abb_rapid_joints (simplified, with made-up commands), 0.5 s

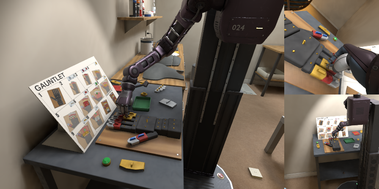R joints -44 20 37 101 67 -42 -42, 192 -414 59, 4 1 -100, 100 -5 4, 0, tips 12 30 104, 14 44 106, 5 37 55, -8 36 48, -18 35 43. Torso joints 834. Base. Camera 743 -207 478, -86 -21 -47, -25 97 2
MoveAbsJ [-44.5,19.9,37.0,101.5,66.7,-42.0,-42.5], v10, fine, tool0;
g_MoveTo 0.0;
Set_thumb [12.5,30.4,104.2];
Set_index [13.8,44.2,105.8];
Set_middle [5.5,37.2,54.6];
Set_ring [-8.3,35.7,48.4];
Set_little [-18.3,34.6,43.5];
Set_torso [833.6];
Set_base [0.0,0.0,0.0];

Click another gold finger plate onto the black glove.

MoveAbsJ [-42.8,20.2,35.6,97.7,68.0,-40.6,-45.3], v40, fine, tool0;
g_MoveTo 0.5;
Set_thumb [13.9,39.8,101.5];
Set_index [15.1,35.1,103.1];
Set_middle [5.4,37.2,54.7];
Set_ring [-8.4,35.0,48.2];
Set_little [-18.0,34.7,43.3];
